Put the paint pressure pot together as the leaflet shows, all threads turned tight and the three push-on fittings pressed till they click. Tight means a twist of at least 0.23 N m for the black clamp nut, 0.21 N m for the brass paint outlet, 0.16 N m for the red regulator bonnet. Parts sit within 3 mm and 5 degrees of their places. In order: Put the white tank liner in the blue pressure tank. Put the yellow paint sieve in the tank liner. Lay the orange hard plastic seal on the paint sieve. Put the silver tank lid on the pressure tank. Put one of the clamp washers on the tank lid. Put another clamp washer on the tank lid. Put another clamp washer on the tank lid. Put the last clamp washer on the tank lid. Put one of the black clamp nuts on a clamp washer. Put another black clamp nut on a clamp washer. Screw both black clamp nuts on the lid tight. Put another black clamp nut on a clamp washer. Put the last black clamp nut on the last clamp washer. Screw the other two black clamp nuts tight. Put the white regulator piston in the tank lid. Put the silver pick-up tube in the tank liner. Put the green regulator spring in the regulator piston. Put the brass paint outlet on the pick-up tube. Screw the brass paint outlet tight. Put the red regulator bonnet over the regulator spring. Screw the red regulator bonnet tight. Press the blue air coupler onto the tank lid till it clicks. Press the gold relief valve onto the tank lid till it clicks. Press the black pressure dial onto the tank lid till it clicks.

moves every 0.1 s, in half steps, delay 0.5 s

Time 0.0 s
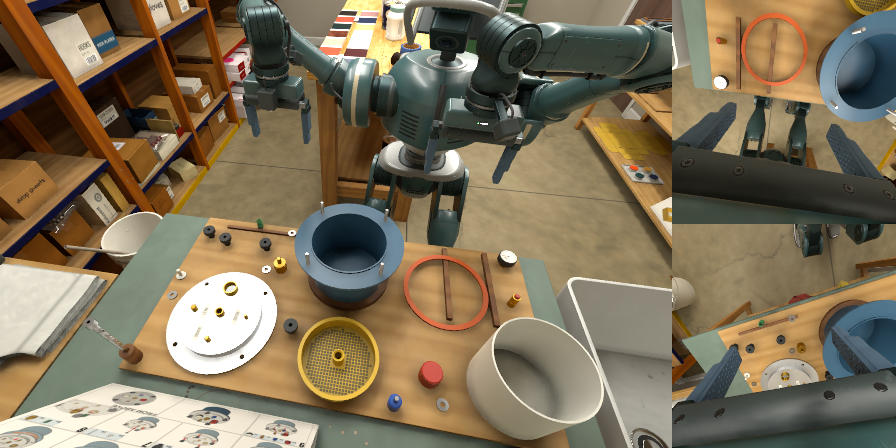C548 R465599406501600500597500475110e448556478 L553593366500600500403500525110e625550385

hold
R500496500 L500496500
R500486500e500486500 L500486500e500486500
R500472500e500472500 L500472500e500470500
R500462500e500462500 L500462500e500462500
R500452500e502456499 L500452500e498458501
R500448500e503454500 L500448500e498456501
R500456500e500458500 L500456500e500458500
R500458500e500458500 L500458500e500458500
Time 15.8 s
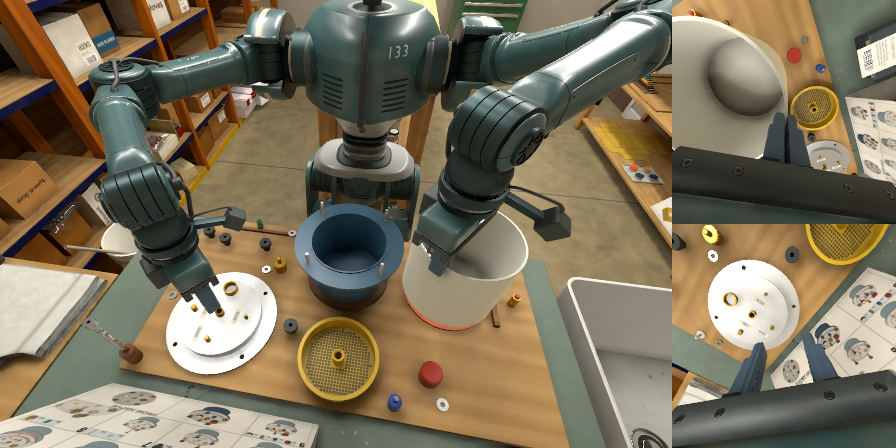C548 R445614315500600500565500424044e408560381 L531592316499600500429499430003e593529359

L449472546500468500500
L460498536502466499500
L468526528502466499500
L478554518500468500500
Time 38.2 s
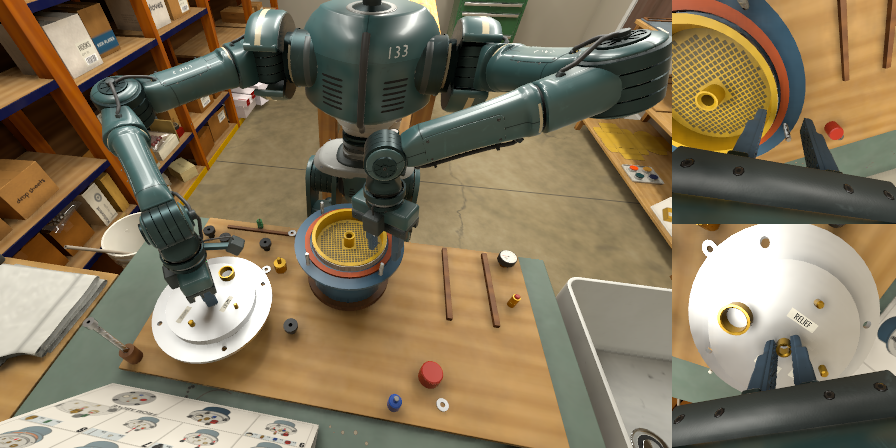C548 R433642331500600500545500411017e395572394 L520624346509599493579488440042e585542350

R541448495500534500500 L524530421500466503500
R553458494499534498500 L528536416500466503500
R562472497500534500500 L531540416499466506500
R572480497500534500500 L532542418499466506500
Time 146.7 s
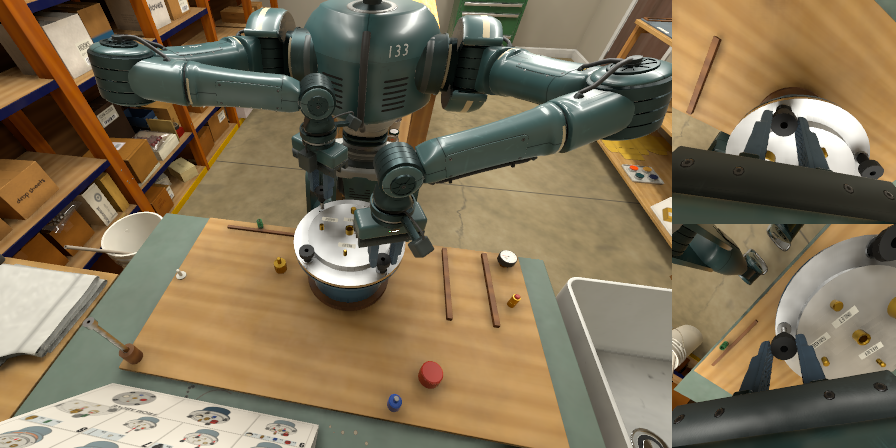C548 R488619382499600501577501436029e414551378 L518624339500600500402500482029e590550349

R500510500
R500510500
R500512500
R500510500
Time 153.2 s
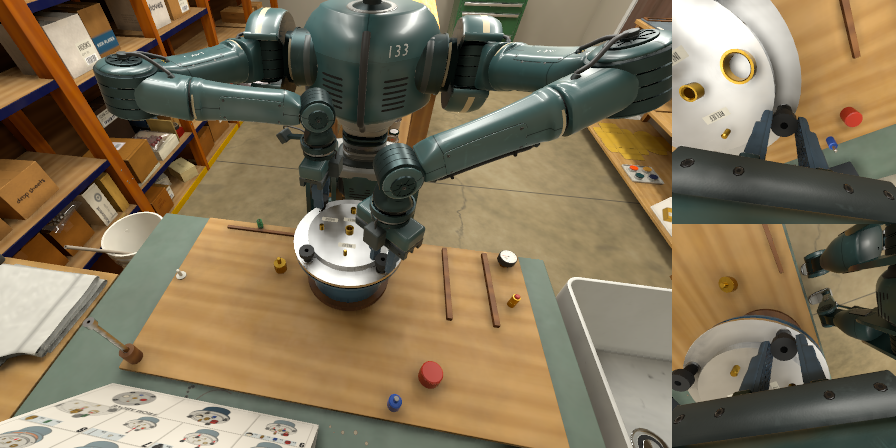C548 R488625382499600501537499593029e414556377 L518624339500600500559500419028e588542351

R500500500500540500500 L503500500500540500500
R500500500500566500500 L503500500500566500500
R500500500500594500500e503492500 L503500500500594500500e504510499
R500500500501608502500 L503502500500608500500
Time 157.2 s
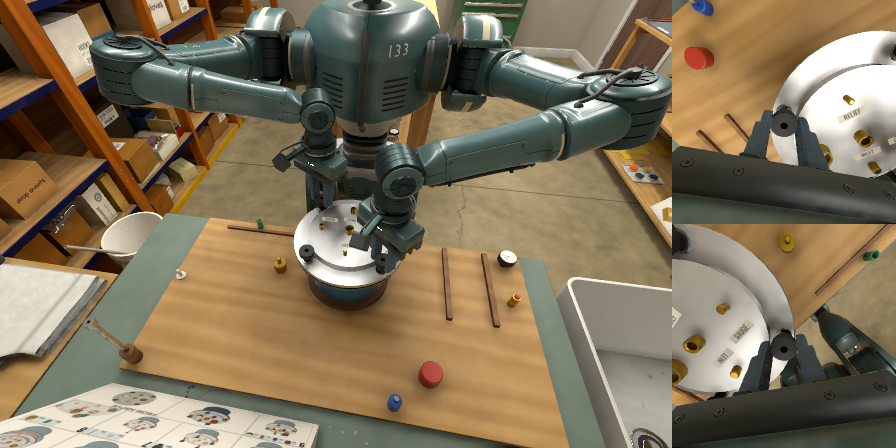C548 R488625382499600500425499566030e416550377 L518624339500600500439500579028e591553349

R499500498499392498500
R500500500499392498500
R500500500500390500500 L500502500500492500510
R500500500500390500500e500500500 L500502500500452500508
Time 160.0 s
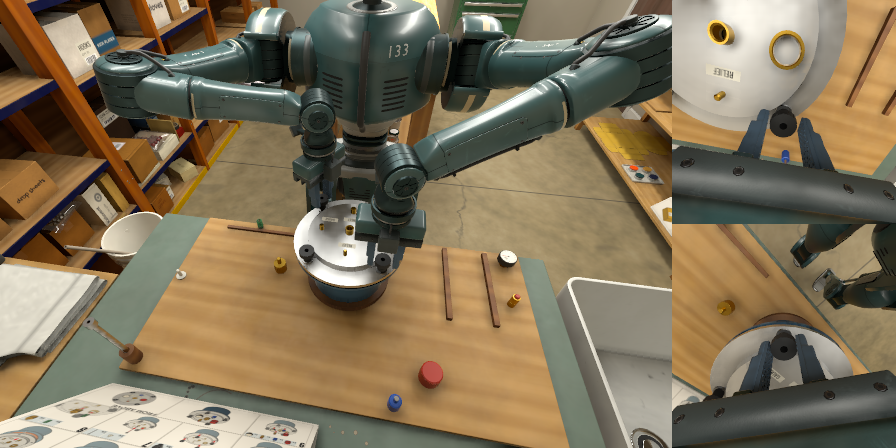C548 R488625382499600501572500570029e414556377 L518624339499600500600501495036e586539352

R500500500501610502500 L500500500500406500488
R500500500500608500500 L500500500500484500500
R500500500500610500500e503496500 L500500500500566500500
R500500500501610502500 L501500502500602500500
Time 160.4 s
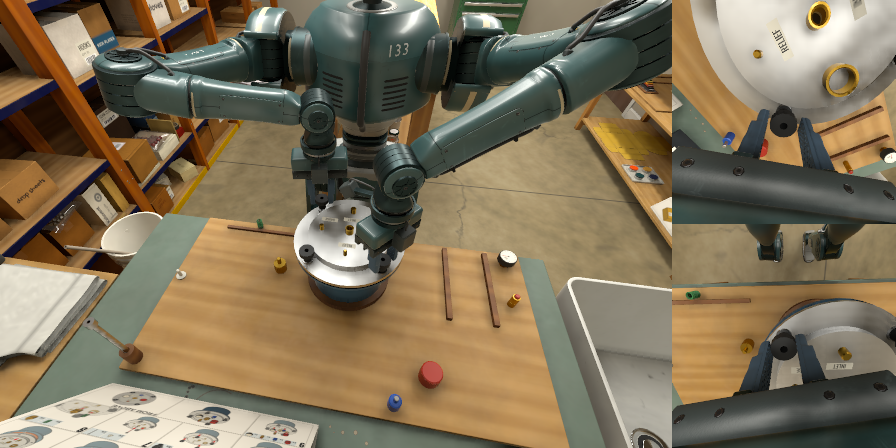C548 R488625382500600501600500494029e414555377 L518624339500600500571500570036e583534353

R500502500501610502500 L501500502500610500500
R500502500501610502500e504492499 L501500502500612500500
R500500500501604502500 L501500502500604500500
R500500500500578500500 L501500502500578500500e508512497
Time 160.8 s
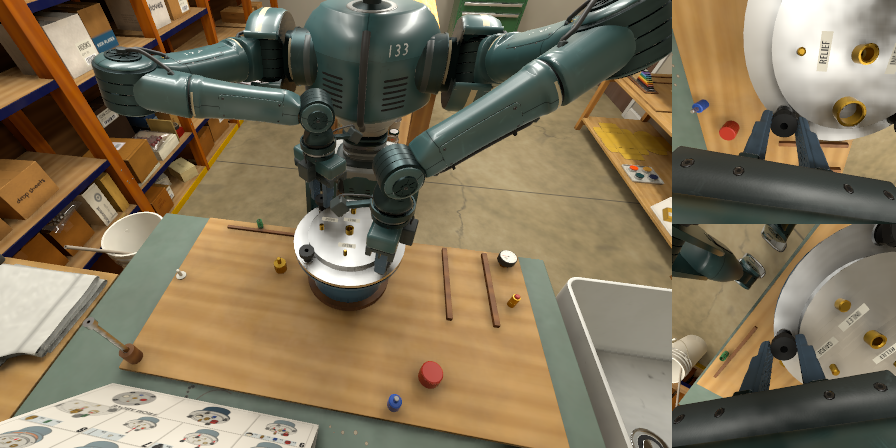C548 R488625382500600501563501422029e414555377 L518625339500600500543500590029e581531354

R500500500500552500500 L501500502500552500500
R500500500500540500500 L501500502502538499500
R500500500500536500500 L501500502502536499500
R500500500500536500500 L501500502500536500500
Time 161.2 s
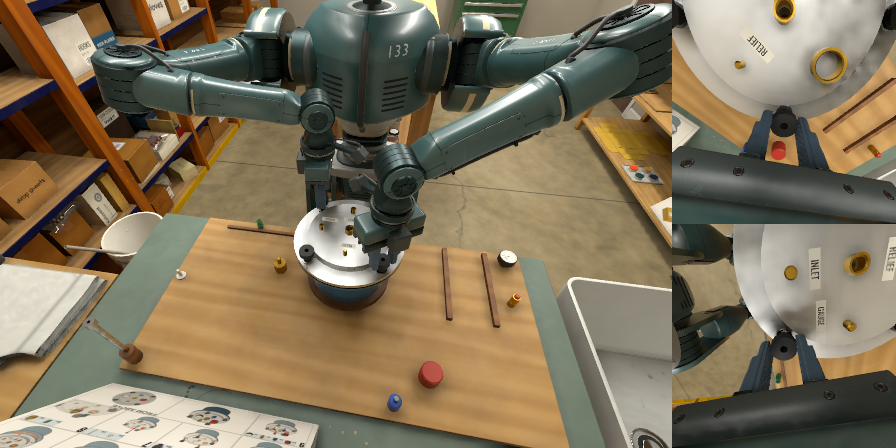C548 R488625382500600501485501401029e415553377 L518625339500600500595500530029e585537352

R500500500500540500500 L501500502500540500500
R500500500501568502500 L501500502500568500500
R500500500501594502500e503492500 L501500502500594500500e505512496
R500502500500608500500 L501500502502608499500
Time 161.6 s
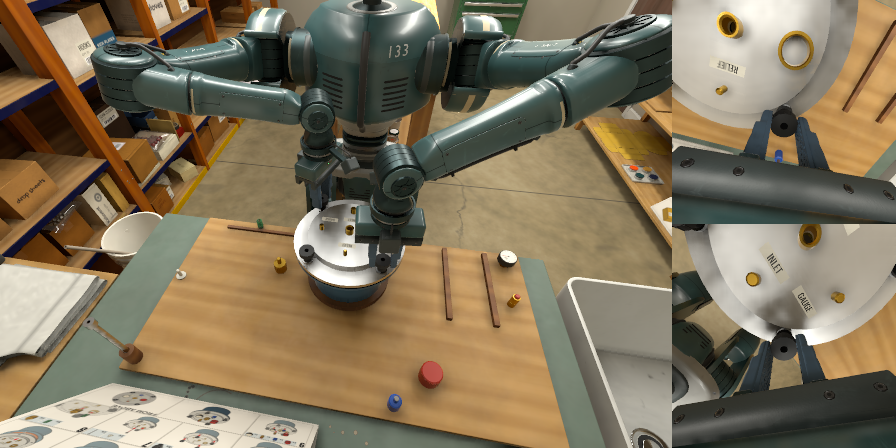C548 R488625382500600501447501415029e415553377 L518625339500600500600500490029e586539352

R500502500500610500500 L501500502502610499500
R500502500500610500500 L501500502500610500500
R501502502500606500500e504492499 L501500502500606500500e506512498
R501500502501580502500 L501500502502580499500
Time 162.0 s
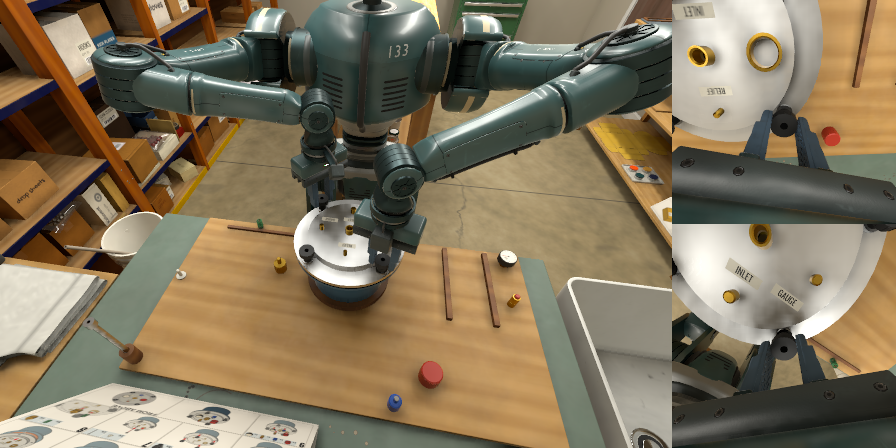C548 R488625382499600501416500446029e415553377 L518625339500600500586500449029e587541351

R500500500501550502500 L503500500502550499500
R500500500500538500500 L501500502500538500500
R500500500500536500500 L501500502500536500500
R501500502501536502500 L501500502500536500500
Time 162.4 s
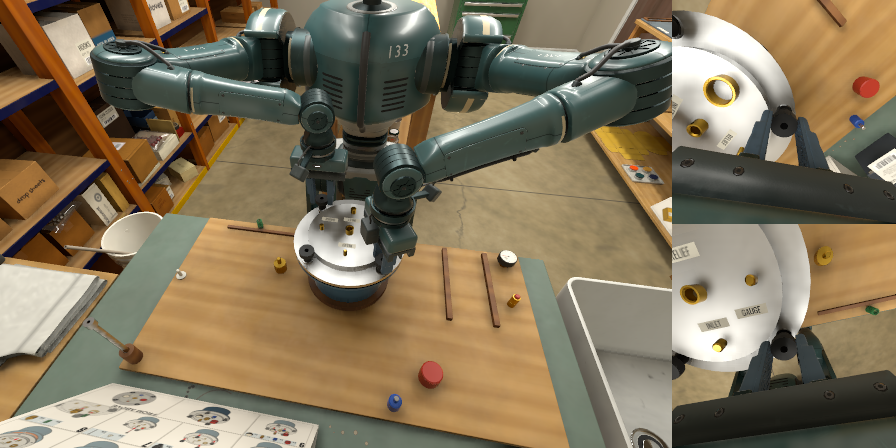C548 R488625382500600501403500525029e415552378 L518625339500600500520500402029e589545350

R501500502501526502510 L503500500500542500500
R501500502500474500508 L503500500500568500500
R500500500500420500500 L501500502500594500500e502506499
R500500500500394500500 L500500500500606500500
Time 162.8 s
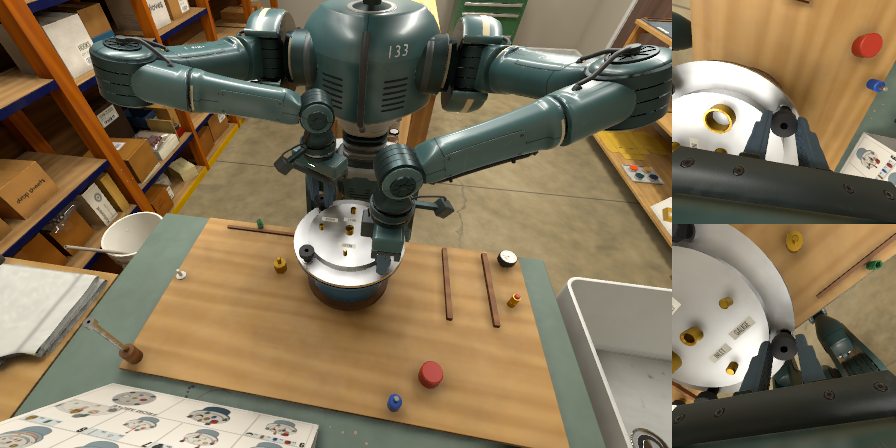C548 R488625382500600501421499561029e415551378 L518625339500600500480500402029e589546350

R500500500500394500500e500500500 L500500500500604500500
R500500500500422500500 L502500499500578500500
R500500500500448500500 L502500499500552500500
R500500500500462500500 L500500500500540500500
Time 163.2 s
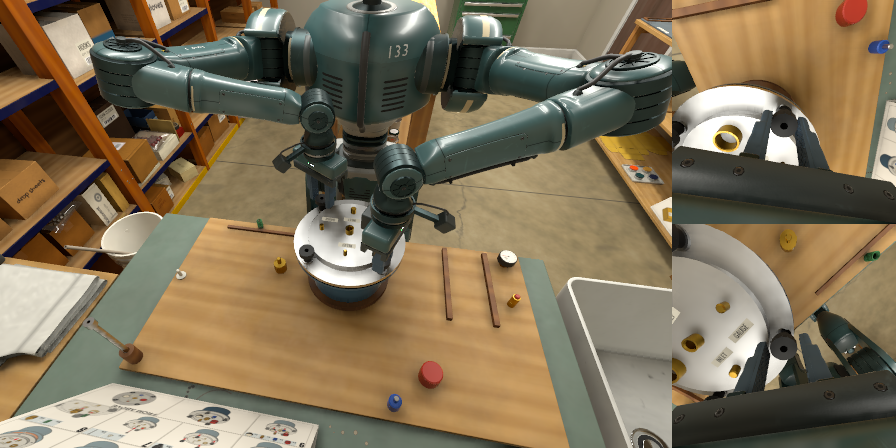C548 R488625383500600501418499558037e415551378 L518625339500600500440500420029e590548350

R500500500500464500500 L500500500500536500500
R500500500500464500500 L500500500500536500500
R500500500500460500500 L500500500500542500500e500498500
R500500500500434500500 L500500500500568500500
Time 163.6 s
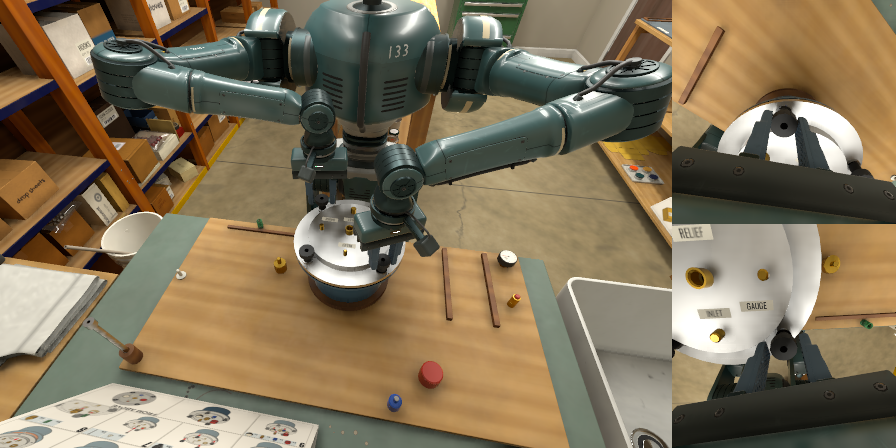C548 R488625382499600501400499494037e415552377 L518625339500600500403500474029e590550349

R500500500499406498500e501498502 L500500500500594500500
R500500500499394498500 L500500500500606500500
R500500500500390500500 L500500500500594500510
R500500500500390500500 L500500500500516500508
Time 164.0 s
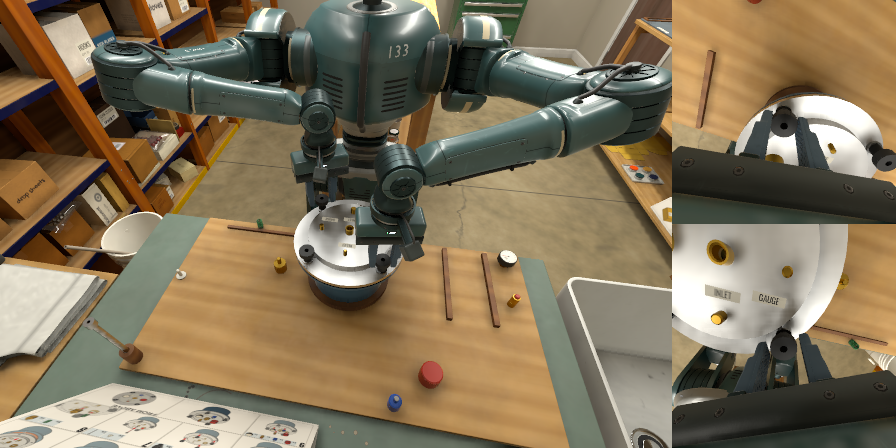C548 R488625382499600501406500466037e415552377 L518625339500600500400500503029e591551349

R500500500500390500500 L500500500500434500500e498490501
R500500500500392500500 L500500500500398500500
R500500500500392500500e500500500 L500500500500390500500
R500500500502390499500 L500502500500390500500
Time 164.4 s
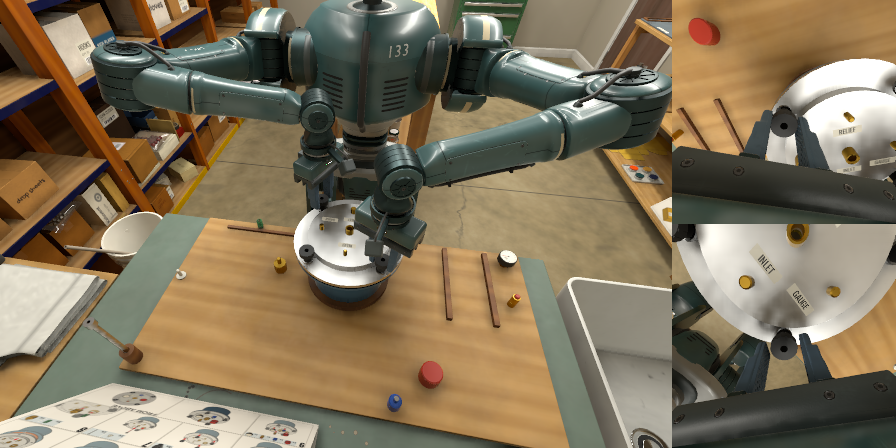C548 R488625382500600500442500419037e415553377 L518625339500600500420500560029e591553349

R500500500502388499500 L500500500500390500500e497484502
R500500500500390500500 L500500500500390500500
R500500500500392500500e502498499 L500500500500390500500
R500500500500390500500 L500500500500390500500
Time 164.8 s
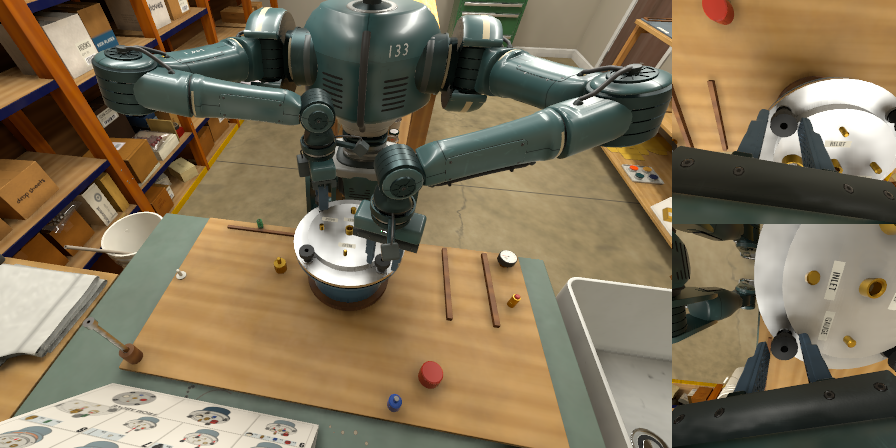C548 R488625382500600500531501405037e415554377 L518625339500600500403500526037e591552349

R500500500500390500500 L500498500500390500500e497488502
R500500500500390500500 L500500500500390500500
R500500500500390500500 L500500500500390500500e495484504
R500500500500392500500e497500500 L500500500500392500500
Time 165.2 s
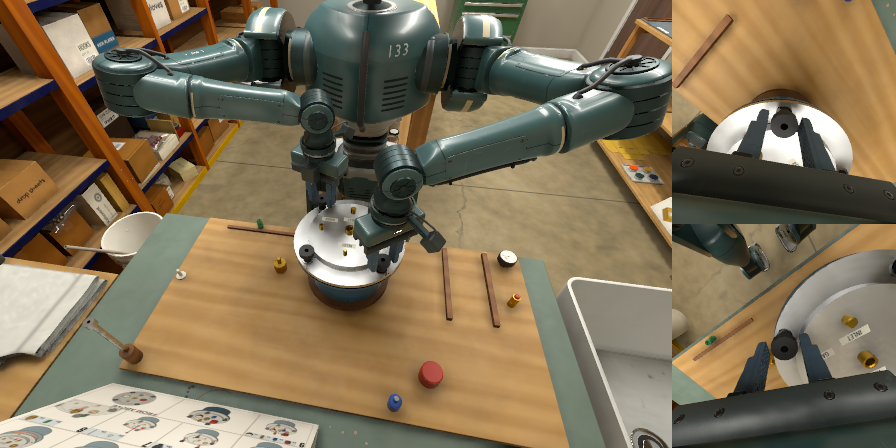C548 R488625382500600501587501450037e414555377 L518625339500600500411500455037e590549349

R500500500500390500500 L500500500500390500500
R500500500500390500500 L500500500500390500500
R500500500502396499500e498500501 L500500500500390500500e494482505
R500500500502438499500 L500500500500392500500
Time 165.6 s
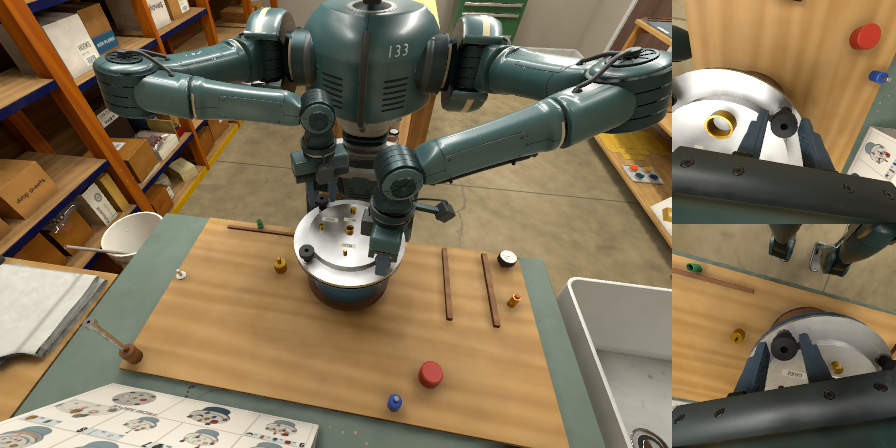C548 R488625382499600501591500541037e414555377 L518625339500600500484500401037e589547350

R500500500500478500500 L501500502500398500500
L500500500500436500500
L500500500500478500500
hold
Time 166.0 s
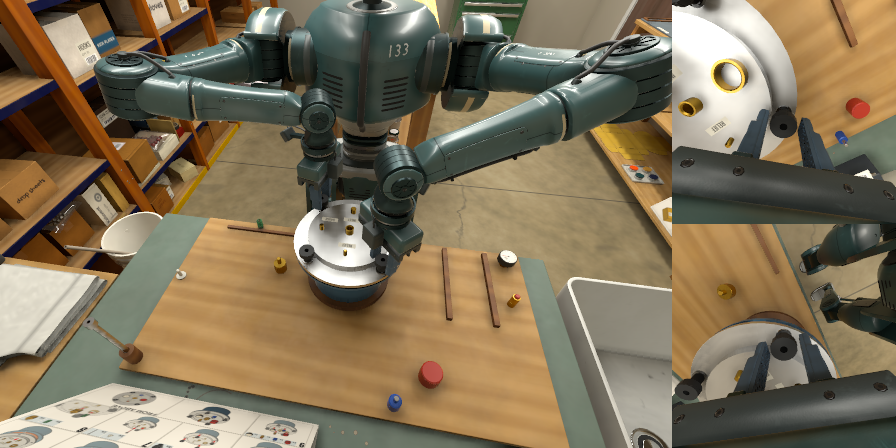C548 R488625382499600501531499595037e414556377 L518625339500600500563500422037e588544350

hold
R500500500500546500488 L500500500500462500500
R500500500500594500500 L500500500500424500500e491484504
R500500500500608500500 L500498500500414500500
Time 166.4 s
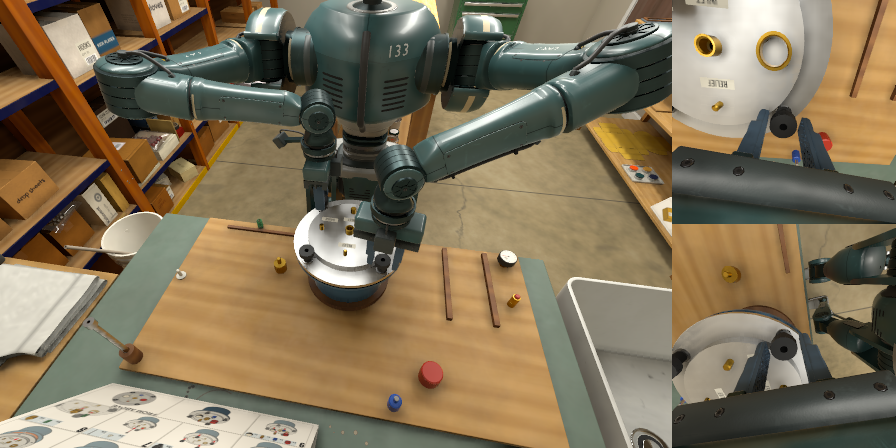C548 R488625382499600501513499599037e414556377 L518625339500600500596500471037e587541351

R500500500500610500500 L500500500500412500500
R500502500500610500500e503496500 L500500500500410500500
R500502500500610500496 L500500500502410499500
R500502500501608502500 L500500500500412500500e486478508
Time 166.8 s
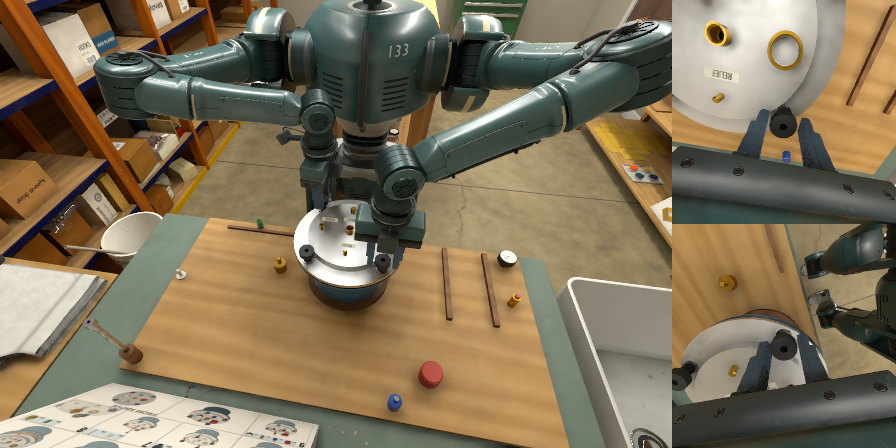C548 R488625382499600501537499593029e414556377 L518625339500600500600500491037e587540351

R500502500501606502500 L500500500500414500500
R500500500498580501500e504492499 L500500500500436500500
R500500500498552501500 L500500500500458500500
R500500500500538500500 L502500499500470500500
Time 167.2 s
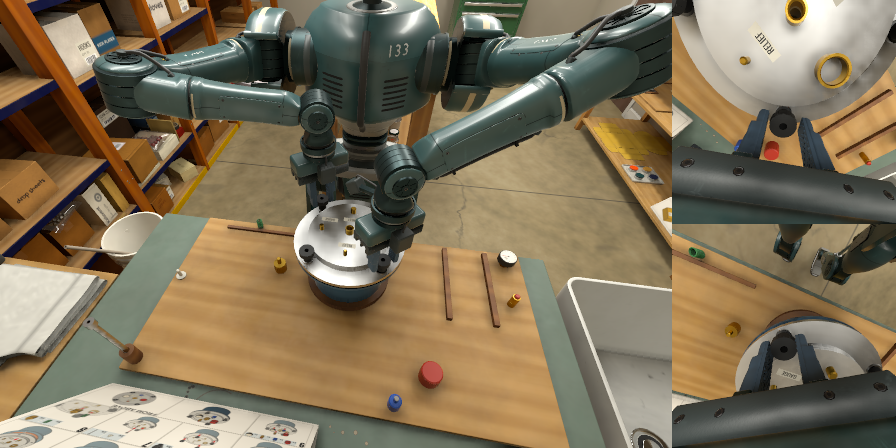C548 R488625382500600501594500535029e414556377 L518625339500600500584500555037e585537352

R500500500500536500500 L500500500500472500500
R500500500500536500500 L500500500500472500500
R500500500500542500500 L500500500502480499488
R500500500501566502500 L500500500502530499500
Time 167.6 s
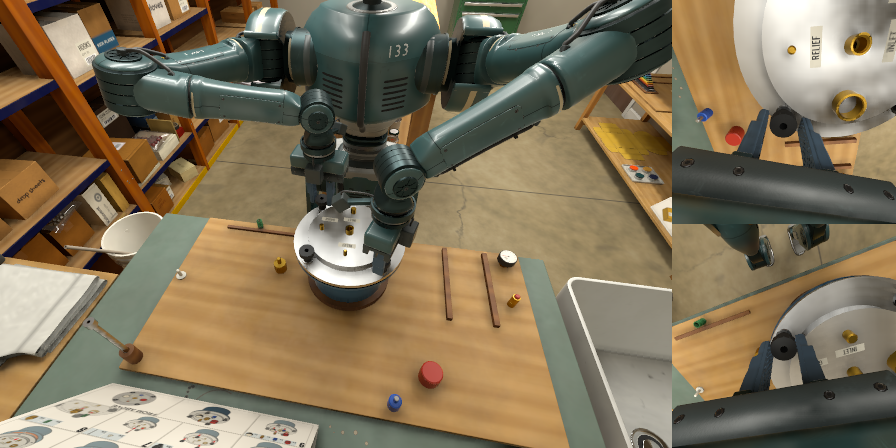C548 R488625382500600501595500469029e414555377 L518625339500600500542500591037e582533354

R500500500501594502500e502494499 L500500500500582500500
R500502500500606500500 L500500500500606500500
R500500500500604500500 L500500500500604500500
R500500500500578500500 L501500502500578500500
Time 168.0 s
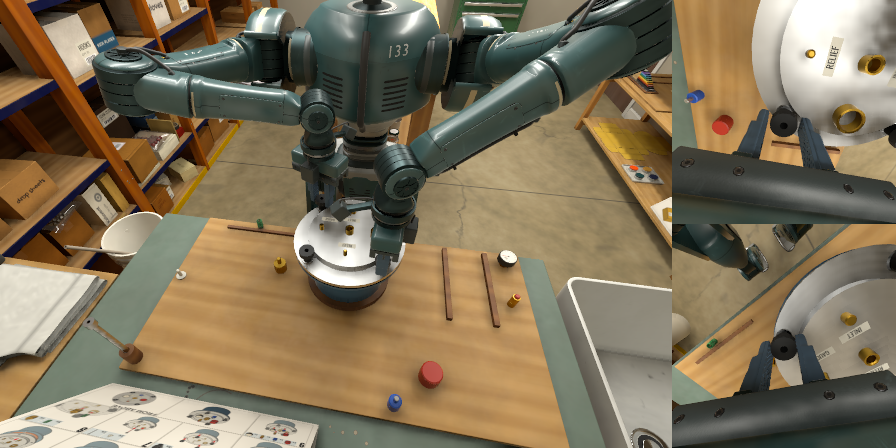C548 R488625382500600501582501443029e414555377 L518625339500600500522500598036e581531354

R500500500500552500500e503492500 L501500502500552500500
R500500500500540500500 L501500502500540500500
R500500500500536500500 L501500502500536500500
R500500500500536500500 L501500502501536502500
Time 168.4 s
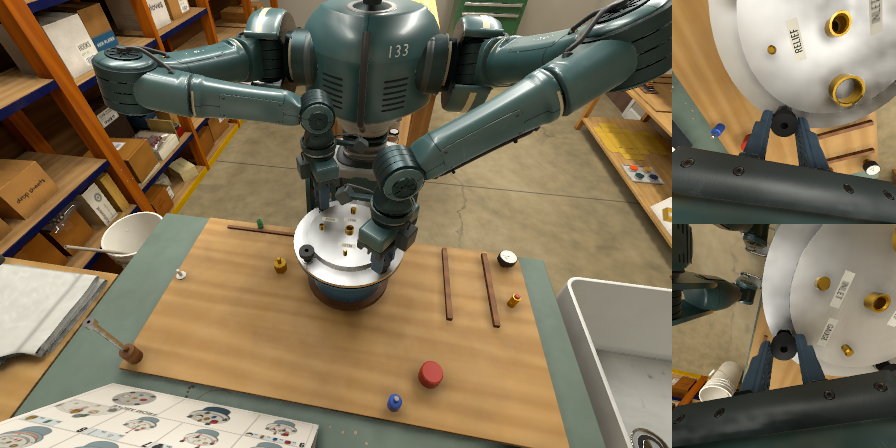C548 R488625382500600501526501404029e415554377 L518625339500600500573499568029e583535353

R500500500500540500500 L501500502501540502500
R500500500501566502500 L501500502500566500500e503506498
R500502500501594502500 L501500502500594500500
R500502500500608500500 L501500502500608500500
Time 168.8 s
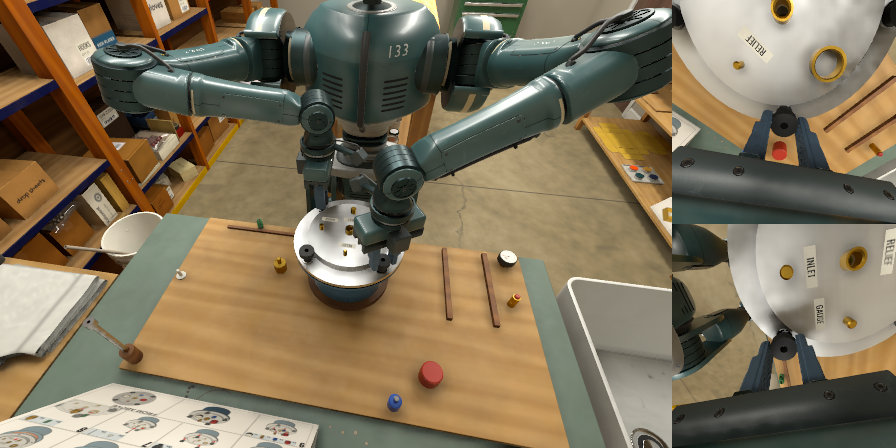C548 R488625382500600501486501401029e415553377 L518625339500600500594500534029e585538352

R500502500500610500500e501494502 L501500502500608500500
R500502500500610500500 L501500502500610500500
R500502500501608502500 L501500502500610500500e506512498
R500502500501610502500 L501500502500610500500
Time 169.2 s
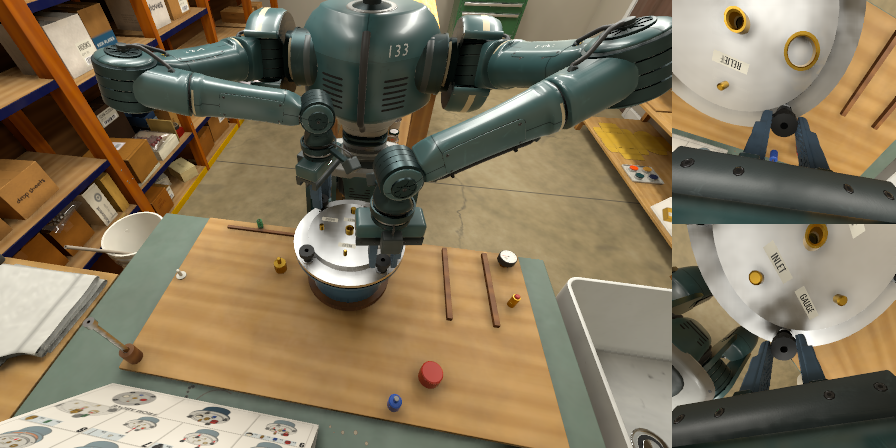C548 R488625382499600501445500416029e415553377 L518625339500600500600500491029e586539352

R500502500500610500500 L503500500500608500500
R500502500500608500500e503492500 L503500500500608500500
R500502500500594500510 L503500500500610500500
R500500500500518500508 L503500500500610500500
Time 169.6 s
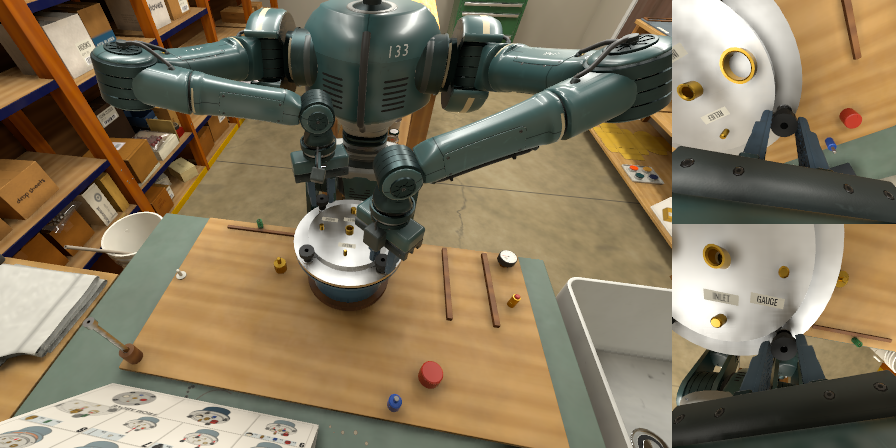C548 R488625382500600501401500484029e415552377 L518625339500600500560500420029e588544351

R501500502500434500500 L503500500500608500500e502508499
R501500502500398500500 L503502500500610500500
R500500500500392500500 L502502499500608500500
R500500500500390500500 L502502499500610500500
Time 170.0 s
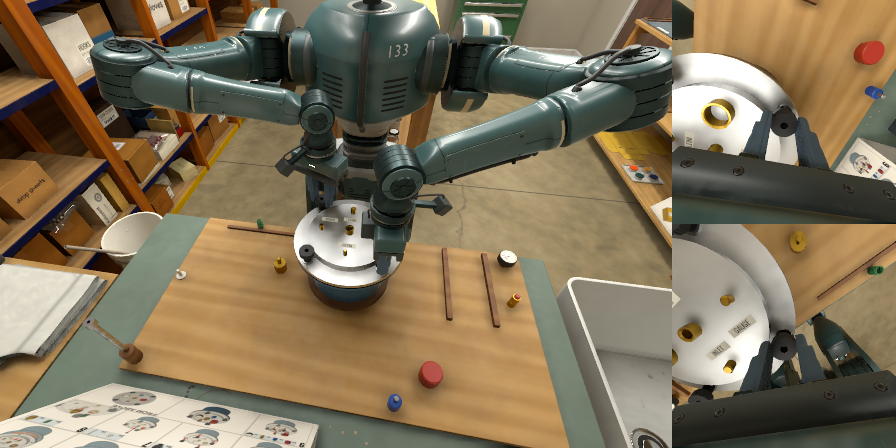C548 R488625382500600501421499562029e415552378 L518625339500600500481500402029e589547350

R500500500500390500500e500500500 L502502499500610500500e502508499
R500500500500388500500 L502502499500612500500
R502500499499390498500 L502502499500610500500
R502500499499390498500e498502501 L502502499500610500500
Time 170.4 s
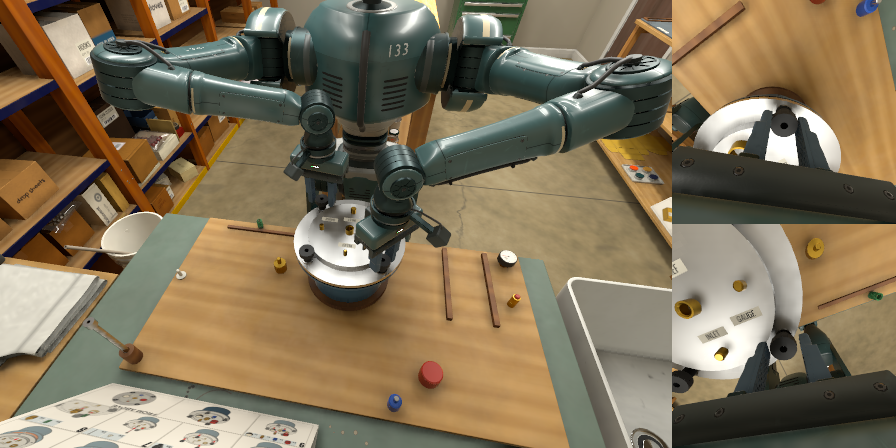C548 R488625383500600501402499520037e415552377 L518625339500600500415500448029e590549350

R500500500500390500500 L500502500500596500510
R500500500500392500500 L500502500500516500508e500498500
R500500500500390500500 L500500500500434500500
R498500501500390500500 L499498498500398500500
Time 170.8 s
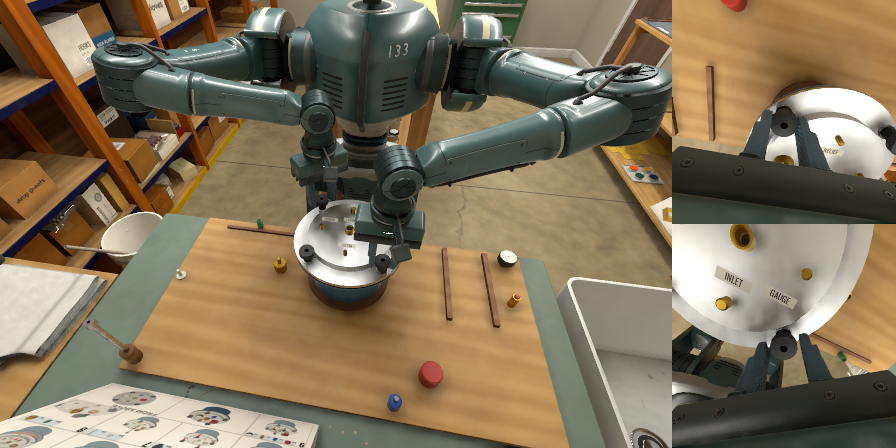C548 R488625383499600501419500441037e415553377 L518625339500600501404500528029e591552349

R500500500500392500500e500500500 L500500500500392500500e497488502
R502500499500390500500 L500500500500390500500
R500500500500390500500 L498500501500390500500
R500500500502392499500e498500501 L498500501500390500500
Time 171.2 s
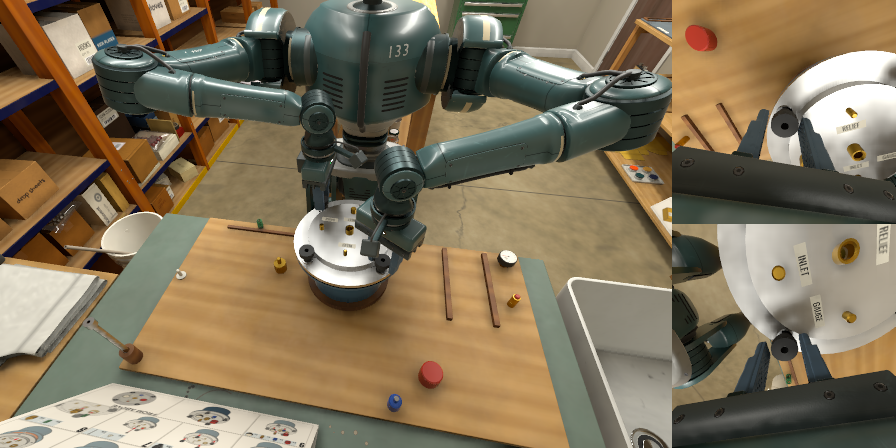C548 R488625382500600501490501401037e415554377 L518625339500600501419500559037e591553349

R500500500502392499500 L500500500500390500500
R500500500500390500500 L500500500500390500500e494484502
R500500500500390500500 L500500500500392500500
R500500500500390500500 L500500500500392500500
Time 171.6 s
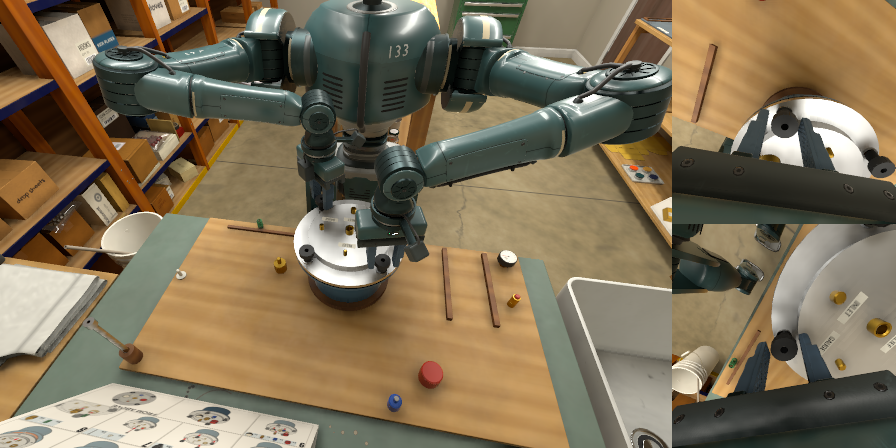C548 R488625382499600501559501419037e415554377 L518625339500600501400500491037e591551349

R500500500499390498500 L500500500500390500500e495486504
R500500500500392500500e500496500 L500500500500390500500
R500500500500392500500 L500500500500390500500
R500500500500390500500 L500500500500390500500
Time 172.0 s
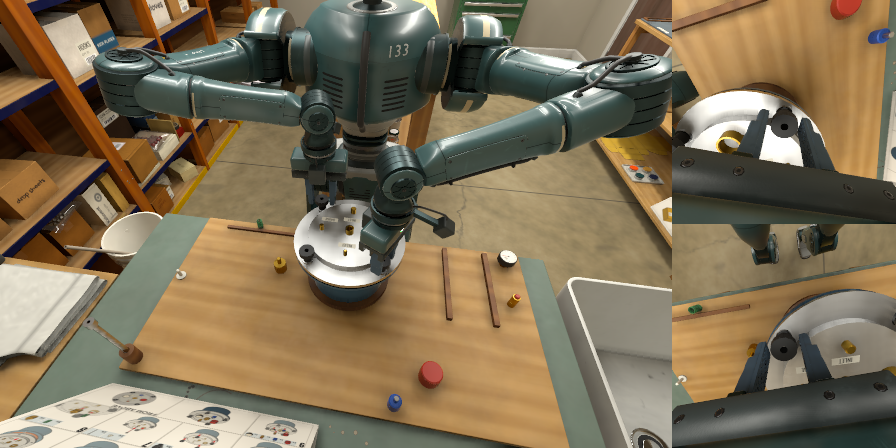C548 R488625382499600501600501500037e415555377 L518625339500600500448500414037e590549350

R500500500500404500488 L500500500500390500500
R499500498500482500500 L500500500500390500500e491480504
R500500500500566500500 L500500500502392499500
R498500501500604500500e501492502 L500498500500390500500
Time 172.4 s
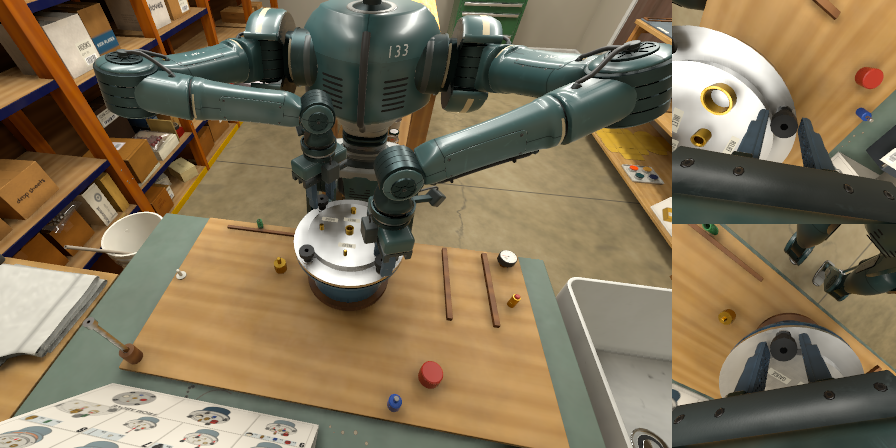C548 R488625383499600501568500574037e415555377 L518625339500600500529500404037e589545350

R498500501500610500500 L502500499500390500500
R498500501500610500500 L500500500500392500500
R498500501500604500500 L500500500502398499500e486476508
R500500500501578502500 L498498501500422500500
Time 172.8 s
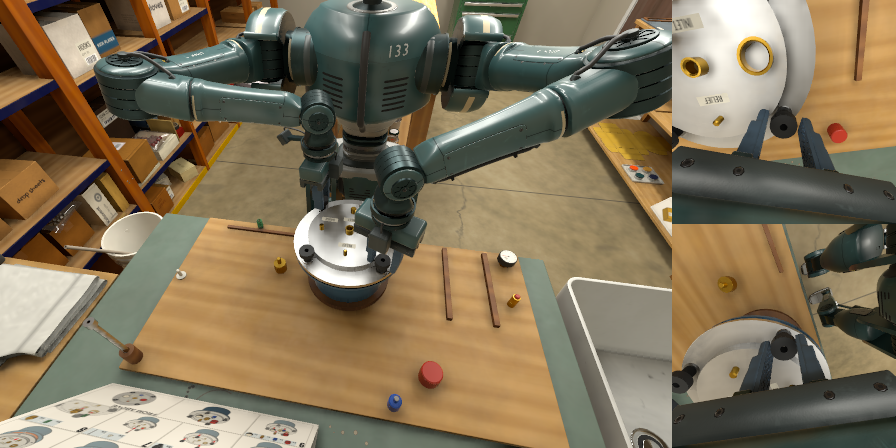C548 R488625382500600501538499593029e414556377 L518625339500600500590500457037e587542351

R500500500501552502500 L498498501500448500500
R500500500500538500500e503492500 L500500500500462500500
R500500503500536500500 L502502499500464500500
R500500503500536500500 L501500502500464500500
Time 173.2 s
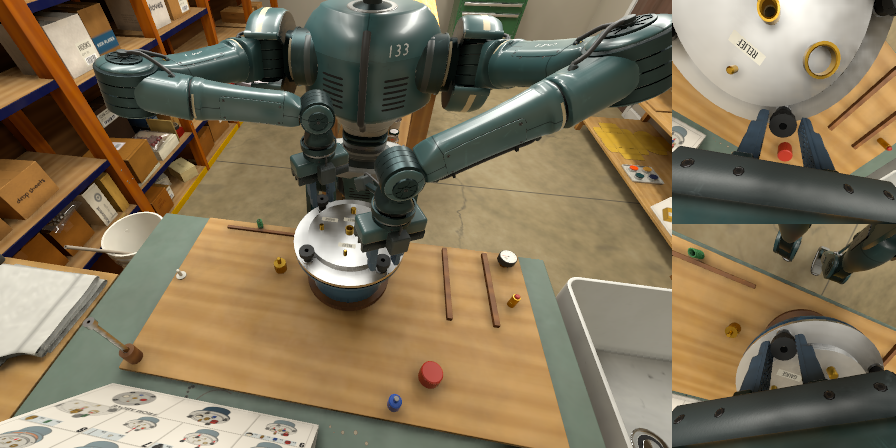C548 R488625382500600501594500535028e414556377 L518625339500600501593500538037e586539352

R501500502500540500500 L500500500500460500500
R501500502500566500500 L500500500500434500500
R501500502500590500500 L500500500500414500500
R501500502501576502500 L500500500500440500500
